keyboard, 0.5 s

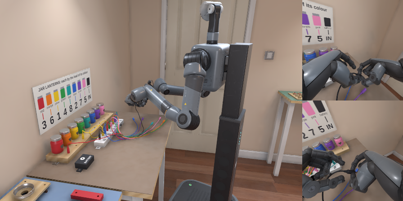R -83 508 1397, -39 71 -59, -63 26 73, 0, tips 16 35 107, 25 56 109, 6 45 63, -13 42 57. L -98 470 1368, 30 71 64, 87 8 -49, 9, tips 24 -26 124, 25 -67 125, 6 -35 75, -12 -33 68. Base. Camera 617, 0 31 95, 100 -1 0

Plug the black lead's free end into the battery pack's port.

R> thumb 1 1 0 index -1 0 -1 ring 0 1 0 L> f8 w1 x1
